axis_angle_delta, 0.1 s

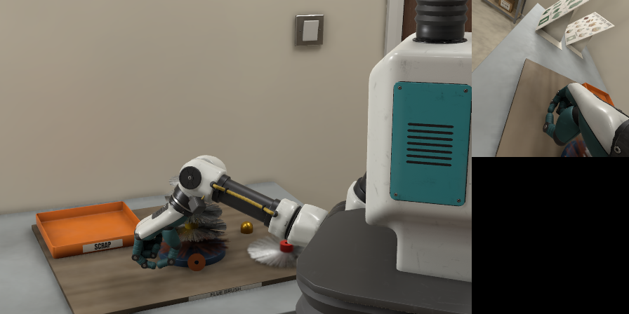R 544 -230 805, 0 0 -100, 91 41 0, 0, tips 18 37 107, 19 52 108, 6 44 74, -10 40 66, -21 39 60. Base. Camera -97 1001 1468, 34 -89 -29, -93 -36 0

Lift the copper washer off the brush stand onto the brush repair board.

position: 0.0 0.0 0.0; thumb: 0.0 -0.3 0.5; index: -0.2 0.6 0.7; middle: 0.0 0.0 0.0; ring: 0.0 0.0 0.0; little: 0.0 0.0 0.0
base: 0.0 0.0 0.0
